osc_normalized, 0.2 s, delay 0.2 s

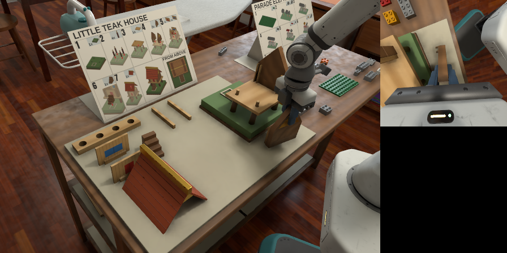R 322 -132 108, -7 -9 -99, -78 63 0, 18. Base. Camera 346 620 651, 27 -71 -66, -92 -40 5

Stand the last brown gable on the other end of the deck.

[0.013, 0.013, 0.111, 0.000, 0.001, -0.035, 1.00, 0.000, 0.000, 0.000]
